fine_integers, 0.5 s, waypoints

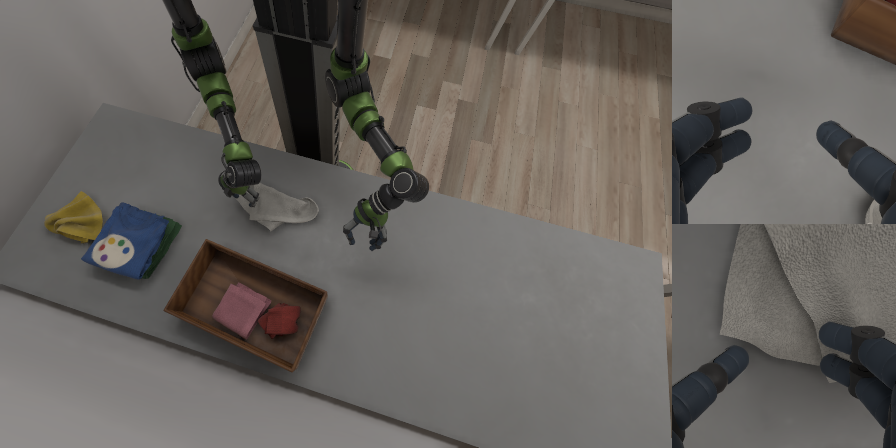R 352 -75 830, 0 1 -100, 8 100 1, 45, tips 0 -32 145, 12 30 146, -12 31 146. L 428 366 968, 42 0 -91, 17 -98 7, 42, tips 0 30 146, 12 -29 146, -12 -29 147. Base. Camera 698 362 1835, -33 -9 -94, -29 96 1
35212,-7483,83024,-1217,-31384,-136,4524,0,-3170,14512,1151,3037,14605,-1151,3090,14650,42752,36602,96782,30187,2780,6695,4158,0,3007,14567,1152,-2856,14650,-1152,-2865,14676,0,0,0

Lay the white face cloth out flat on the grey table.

34841,-7655,80342,-2327,-31341,-264,4519,0,-3178,14507,1151,3048,14598,-1151,3101,14643,42770,36603,96773,30182,2781,6691,4212,0,3033,14571,1151,-2885,14715,-1151,-2917,14711,0,6,1
